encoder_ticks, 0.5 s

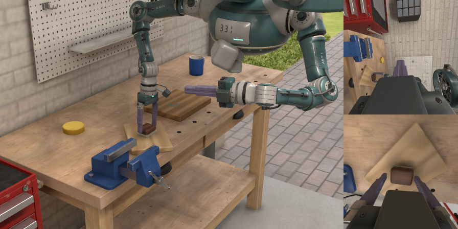R joints 19 82 -87 112 31 -34 153, 138 -345 59, 9 0 -100, -100 0 -9, 80. L joints 25 30 -28 97 110 -54 24, 371 -8 362, 18 -98 -9, 4 -9 100, 0. Torso joints 790. Camera 1519 713 891, -75 -51 -41, -56 83 0
2260,2985,1062,3322,2404,1666,3788,80,2332,2389,1726,3157,3301,1436,2320,0,790

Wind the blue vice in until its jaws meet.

2345,3158,1175,3505,2594,1551,3661,80,2332,2389,1726,3157,3301,1436,2320,0,790
